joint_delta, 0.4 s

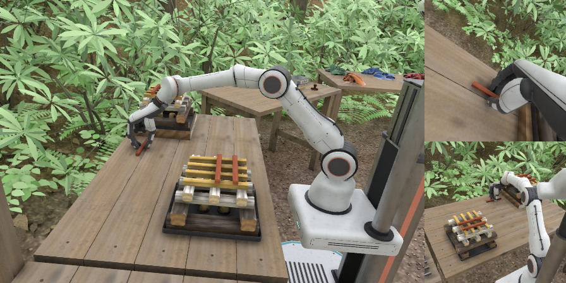R joints 19 42 65 5 46 -39, 821 -203 21, -2 1 -100, 100 -3 -2, 20, tips 21 46 176, 34 87 178, 9 87 178, -14 57 94, -30 55 85. Torso joints 339. Base. Camera 493 952 600, 2 -91 -42, -100 -5 6

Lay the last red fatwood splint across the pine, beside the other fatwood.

R500502500497502501494t500501500i499498500m501497500r500500500l500500500 B500500500
